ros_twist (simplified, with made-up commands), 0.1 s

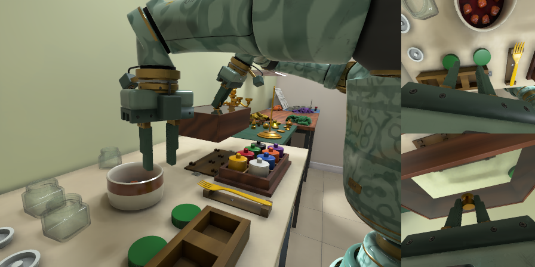R 542 -131 210, 47 -17 -86, 34 94 0, 25. L 602 245 136, 0 0 -100, -66 -75 0, 34. Base. Camera 473 568 265, 17 -96 -22, -98 -18 3

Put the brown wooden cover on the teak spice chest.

right_twist: {linear: {x: -0.211, y: 0.081, z: 0.019}, angular: {x: 0.00, y: -0.01, z: -0.10}}
right_gripper: {position: 0.000}
left_twist: {linear: {x: 0.000, y: 0.000, z: 0.000}, angular: {x: 0.00, y: 0.00, z: 0.00}}
left_gripper: {position: 0.034}
cmd_vel: {linear: {x: 0.000, y: 0.000}, angular: {z: 0.00}}
